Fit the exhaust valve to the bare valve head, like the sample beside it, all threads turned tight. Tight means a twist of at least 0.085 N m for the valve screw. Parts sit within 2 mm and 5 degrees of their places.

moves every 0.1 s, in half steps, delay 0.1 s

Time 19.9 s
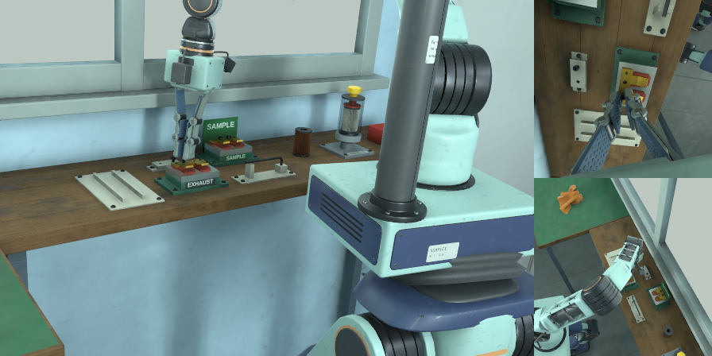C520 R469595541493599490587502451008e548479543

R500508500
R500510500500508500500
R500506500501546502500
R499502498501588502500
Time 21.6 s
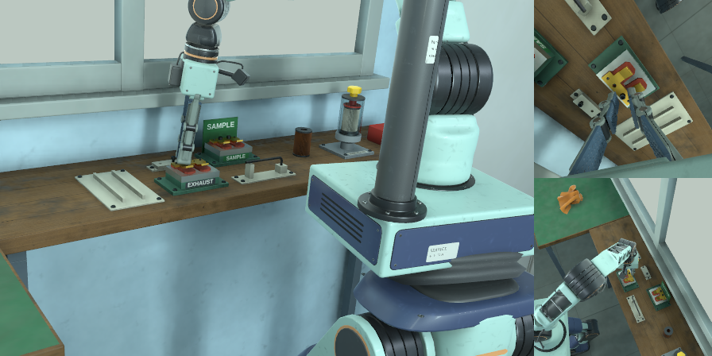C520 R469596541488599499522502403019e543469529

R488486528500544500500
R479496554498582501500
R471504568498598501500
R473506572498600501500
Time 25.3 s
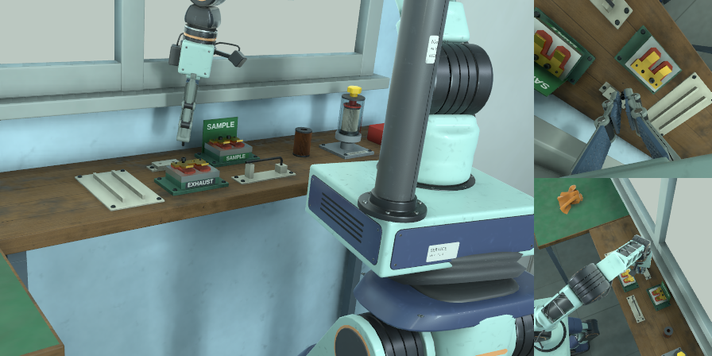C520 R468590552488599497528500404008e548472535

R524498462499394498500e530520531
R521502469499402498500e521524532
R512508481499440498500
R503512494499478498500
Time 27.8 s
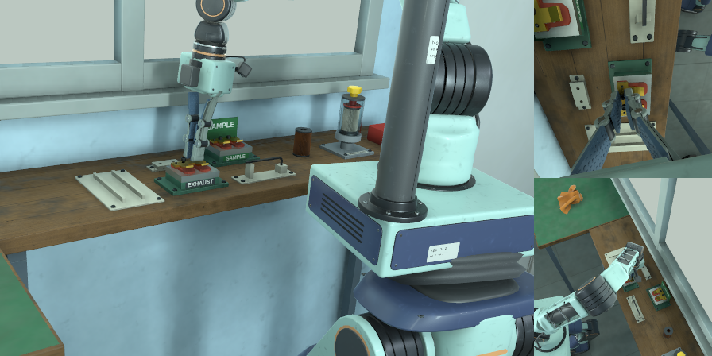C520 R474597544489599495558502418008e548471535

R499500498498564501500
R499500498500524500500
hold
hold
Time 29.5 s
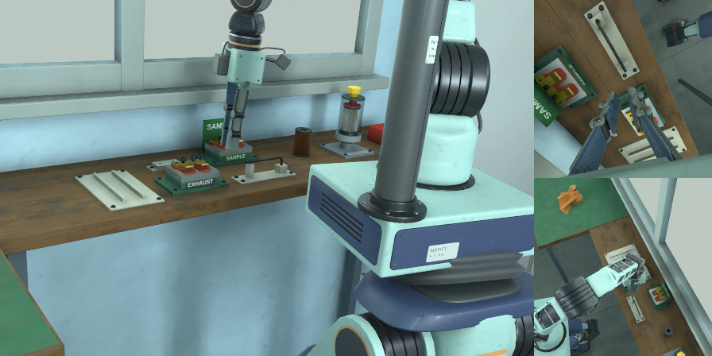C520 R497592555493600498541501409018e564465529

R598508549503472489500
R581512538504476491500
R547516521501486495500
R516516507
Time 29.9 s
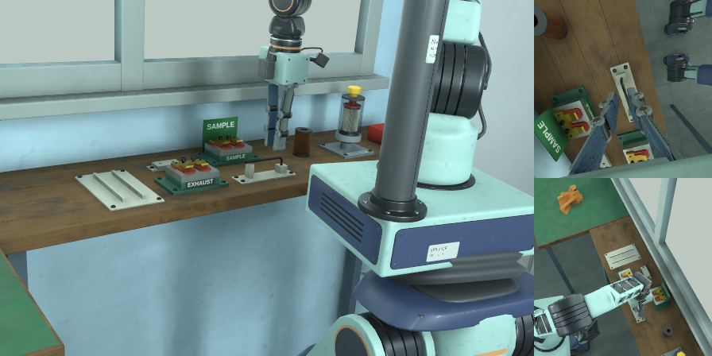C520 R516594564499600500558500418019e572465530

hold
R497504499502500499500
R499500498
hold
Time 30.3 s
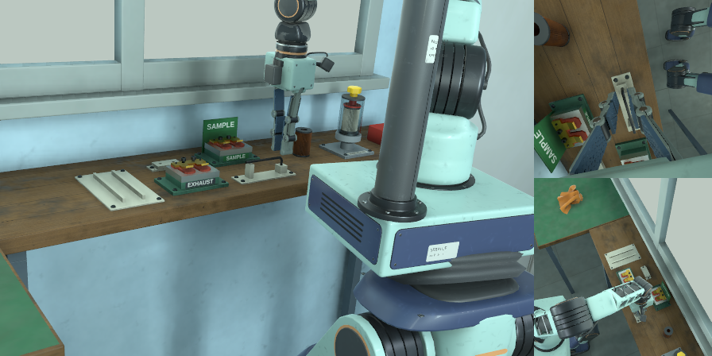C520 R517596564500600500559500419019e571465531

R500502500
R498516501
R497530499
R497530499
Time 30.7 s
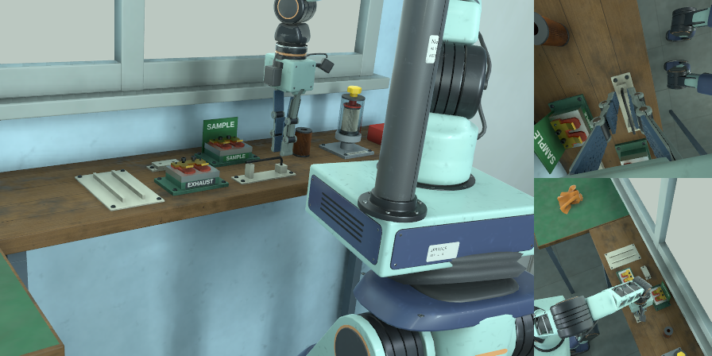C520 R517598565500600500559500419019e570467533

R500520500
R500508500
hold
hold
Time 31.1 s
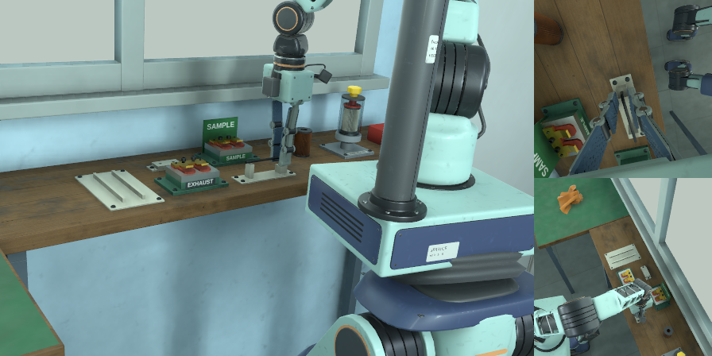C520 R516602564500600500558500419018e569468534

R500500500500500500481
hold
hold
hold
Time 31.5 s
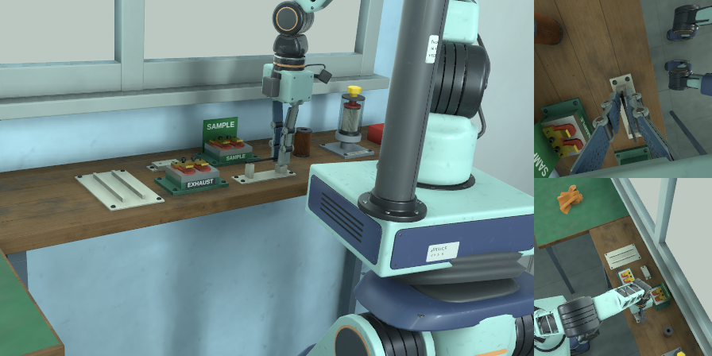C520 R516602564500600500558500419004e569468534

hold
hold
R500498500
R500488500
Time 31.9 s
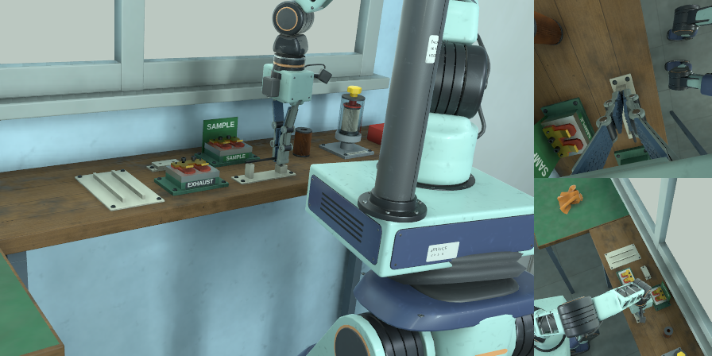C520 R516601564500600500558500419004e569468534

R500476500
R500466500
R495460499500496500500
R472454484499474498500
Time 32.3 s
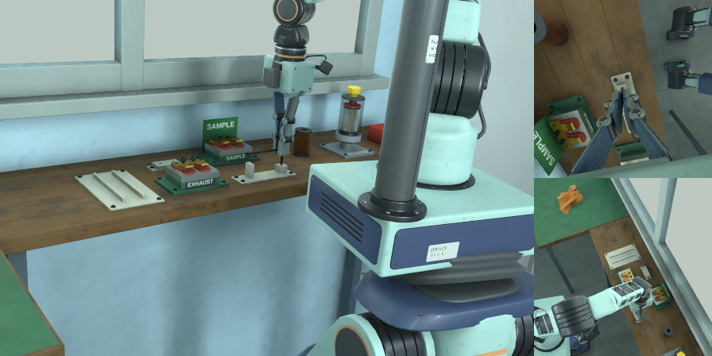C520 R516595564500600501559501420004e571465530

R442450469499452498500
R418460456500442500500
R404474448500440500500e470514520
R398484446499438498500e458524532
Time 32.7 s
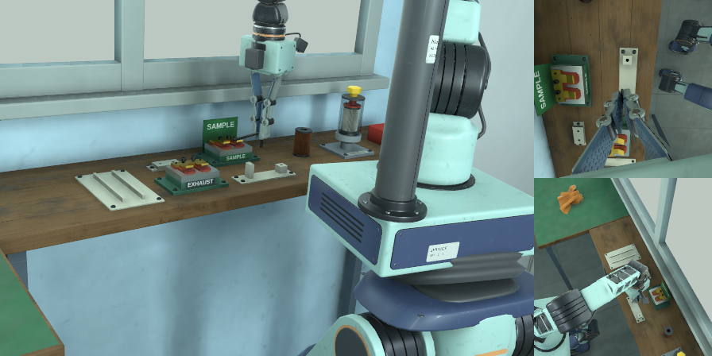C520 R500586556500600501586500449004e567465530

R394488446498438501500
R393494445498440501500
R400498448498440501500
R412500454500440500500
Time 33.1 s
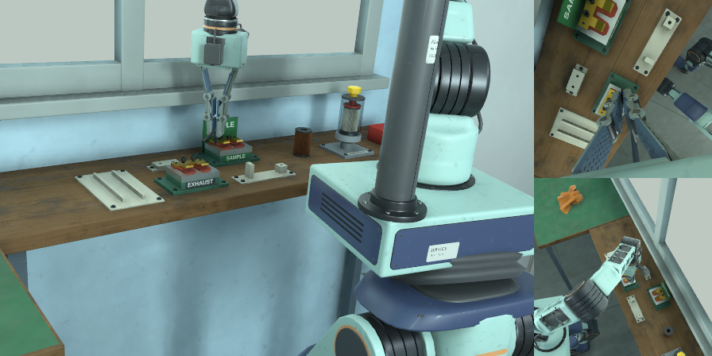C520 R477584544501600500600499494004e553472537

R436502466500446500500
R465502481499466503500
R490502494499488503500
hold
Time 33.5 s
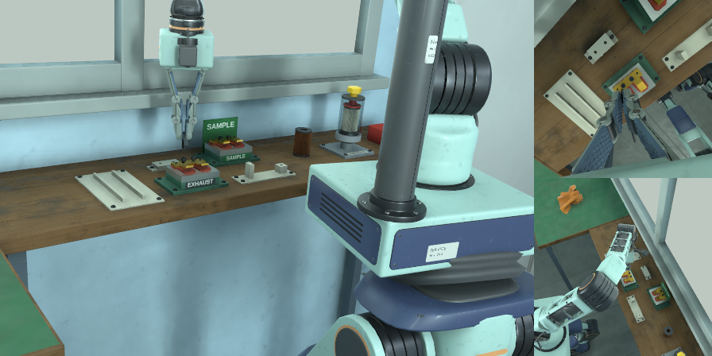C520 R469585539500600500598500521004e547476540

hold
R503516501500498500500
R504530502500496500500
R502528503500496500500
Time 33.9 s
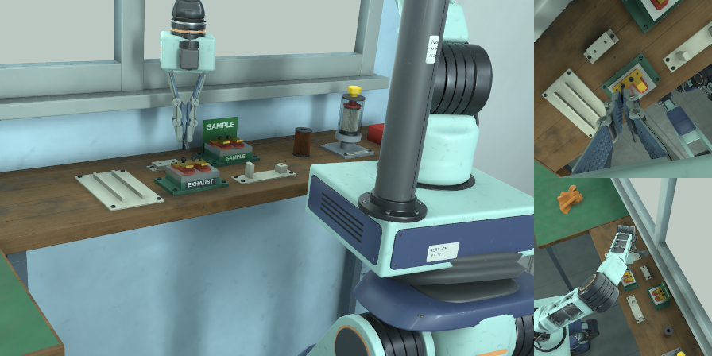C520 R469588540500600500598500522004e547477541

R501514502
R502508499
R500508500500508500500
R497508499500548500500
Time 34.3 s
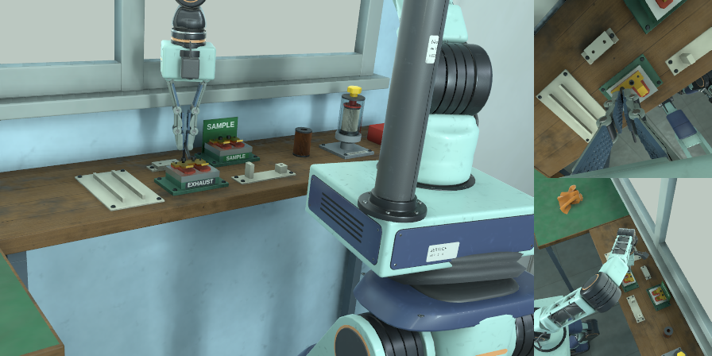C520 R469590540500600500598500521004e546478541

R497504499500592500500e484484477
R496504500501614502500
R497504502499618503500
R497504502499620503500
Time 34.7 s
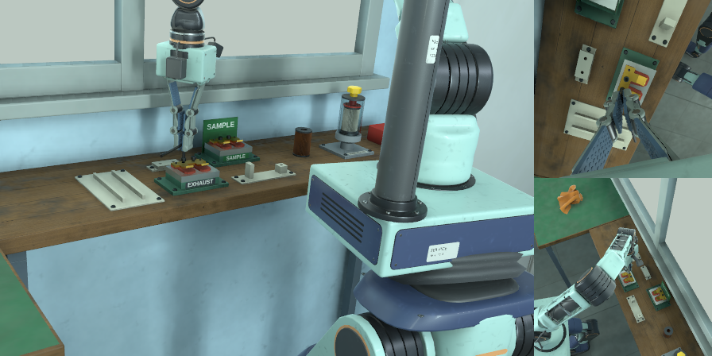C520 R468591540500600500585500447004e542474535

R498504504500618500500
R498504504500618500500
R498504504500618500500
R500504504501618502500
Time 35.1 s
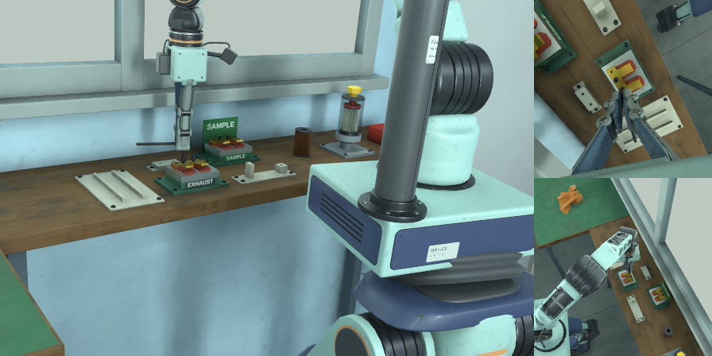C520 R468591541500600500513500401004e538470527

R500504504501616502500
R502504503501618502500e486490473
R502504503500618500500
R504504502500618500500
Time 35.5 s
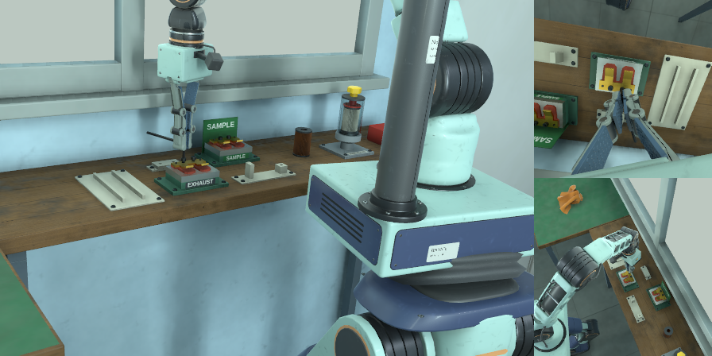C520 R468591542500600500433500426004e535467521

R504504502500620500500
R505504501501620502500
R505504501501618502500
R504504500500618500500
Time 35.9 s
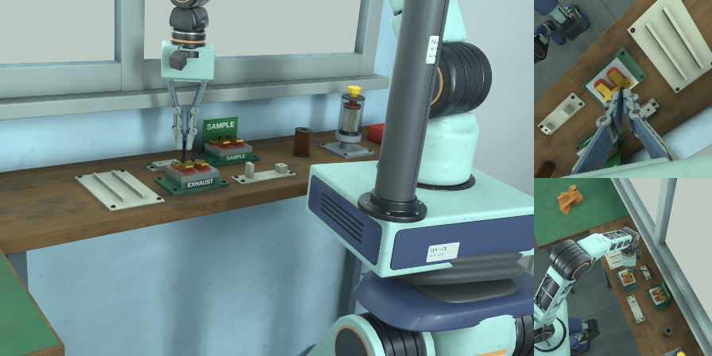C520 R469591542499600500400499505004e531465514

R505504497500618500500
R505504497500618500500
R504504495500618500500
R504504495500618500500
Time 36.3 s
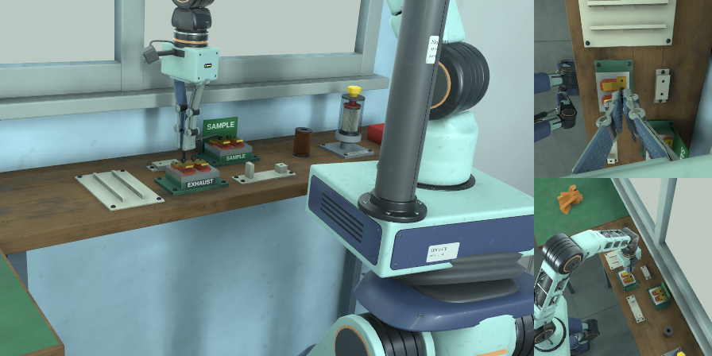C520 R470591542500600500440500580004e528464508

R503504494500618500500
R501504495500618500500e486500480
R501504495498614501500
R500504496498592501500e478504471
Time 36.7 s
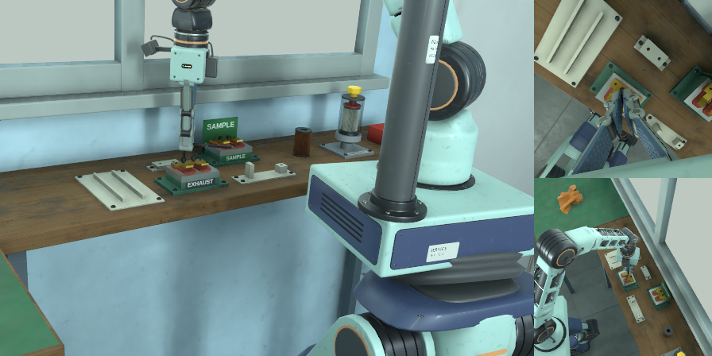C520 R470591541499600500521500598004e526464503

R500504496499570498500e472508461
R499506494499560498500e464510451
R500506493499556498500e453516432
R500504496499538498500
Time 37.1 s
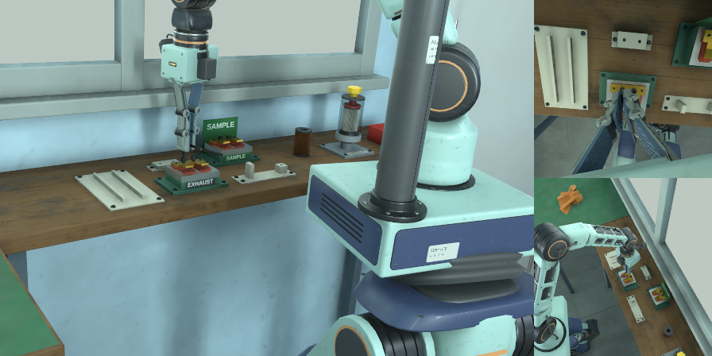C520 R470591541499600500564501577004e519465493

R500504496
hold
hold
R501496497500492500500e496502489
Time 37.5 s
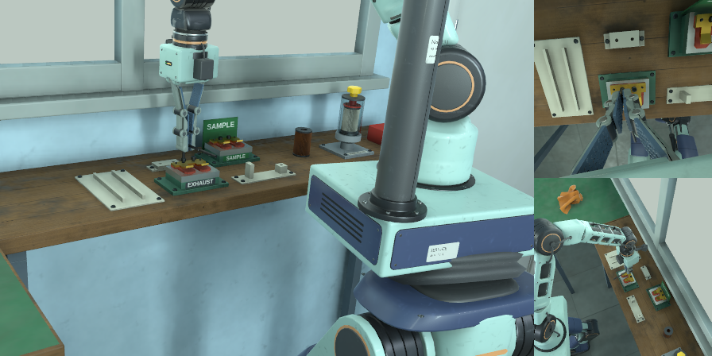C520 R470591541500600500569500573004e517466490

R500488500500476500500e496500486
R501488502499438498500e506496503
R501494506499402498500e516492523
R501498506500386500500
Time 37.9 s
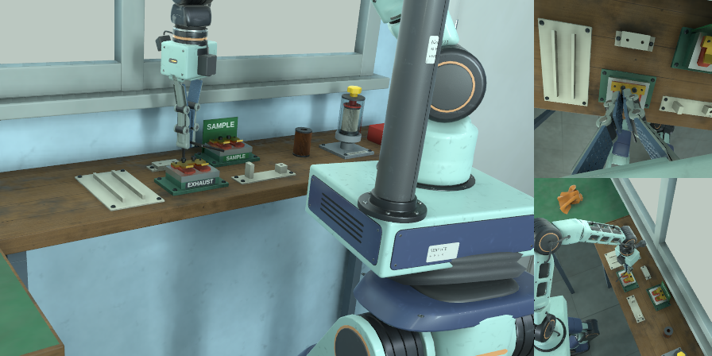C520 R470590541501600500531500595004e518466490

R500498504500382500500
R500500504500382500500
R496500505500382500500
R496500505500380500500
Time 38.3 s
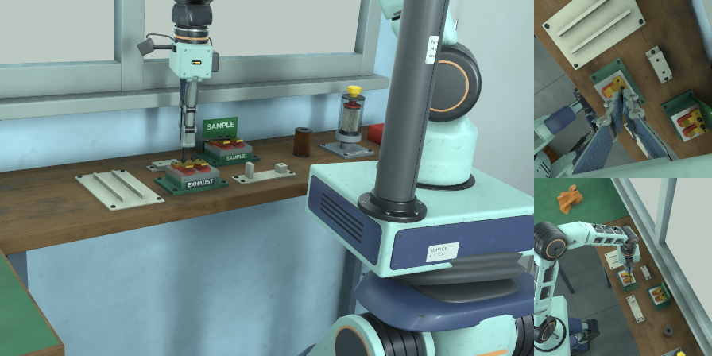C520 R470589542500600500446500584004e522464496

R497500502500380500500
R497500502499380498500
R497500502501382497500
R496500500500382500500
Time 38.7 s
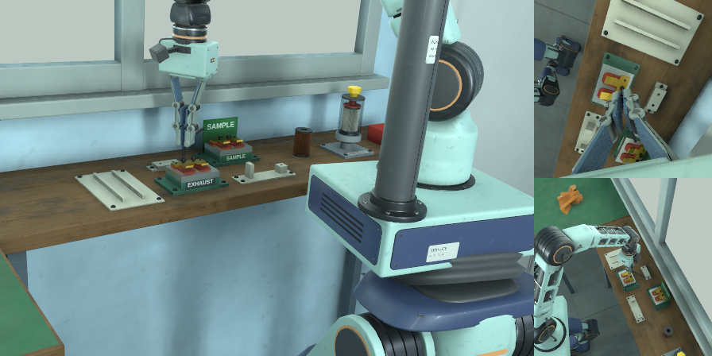C520 R469589543500600500400500510004e525464502

R496500498500382500500
R496500498500382500500
R496500498502380499500
R496500498501382497500
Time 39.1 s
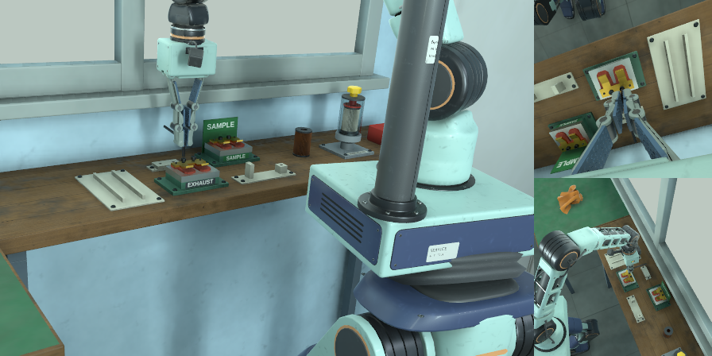C520 R468589542500600500430500429004e528464508

R498500497499380498500
R500502496499382498500
R500500496500382500500
R500500496500382500500
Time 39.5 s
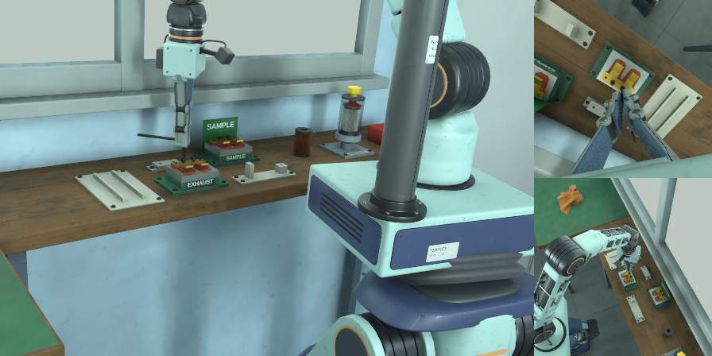C520 R468589541500600500512500401004e531465513

R502500496500382500500
R504500495499380498500
R504500495501380497500
R503502498502382499500
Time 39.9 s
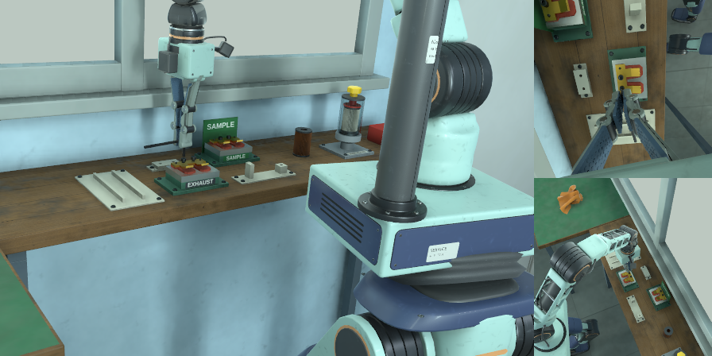C520 R468589540500600500585500448004e535466519

R504502500500382500500
R504500500499380498500
R504500500499382498500
R504500502499382498500
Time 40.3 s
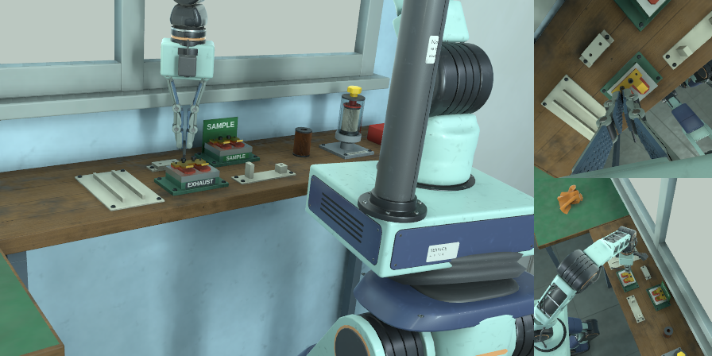C520 R469589540500600500594500534004e539468525

R504500502500390500500
R501500502500432500500e516514528
R500500500500476500500
hold
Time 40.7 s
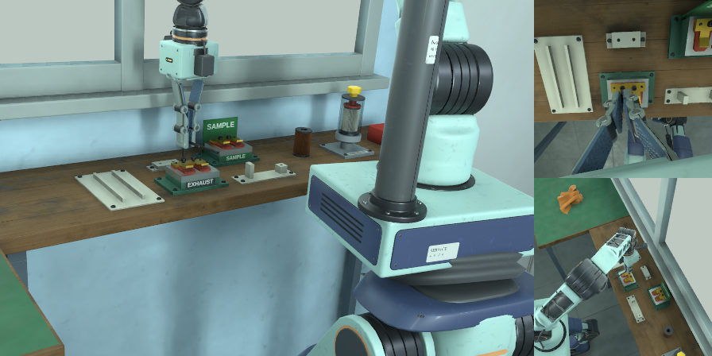C520 R470589540500600500564500577004e542471531

hold
R500502500500498500500
R501506502
R501510502
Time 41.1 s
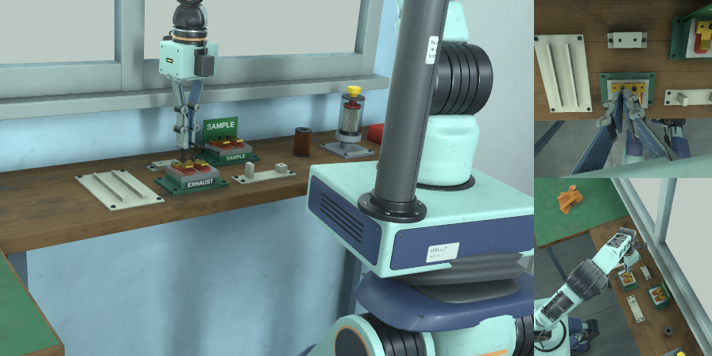C520 R470590540500600500563500578004e542471531

R502510499501508502500
R499506498501550502500
R496502498500594500500
R496502498500614500500
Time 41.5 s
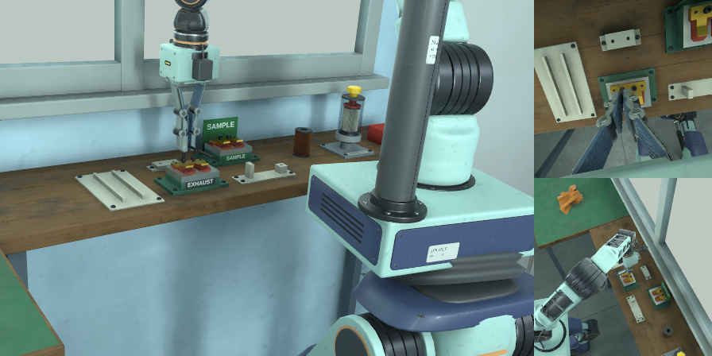C520 R469591540500600500586500550004e540470528

R496502498501618502500
R496502500501618502500
R496502500500620500500
R497502502500620500500
